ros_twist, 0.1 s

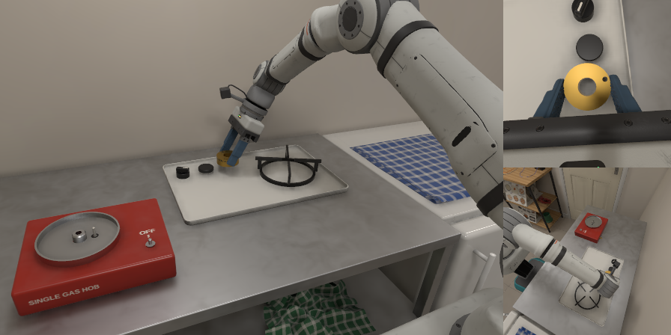R 754 108 46, 4 48 -88, 100 -7 0, 57. Camera -44 416 464, 80 -38 -47, -41 -91 3

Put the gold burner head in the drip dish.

twist: {linear: {x: -0.097, y: 0.165, z: 0.059}, angular: {x: 0.00, y: 0.00, z: -0.80}}
gripper: {position: 0.048}
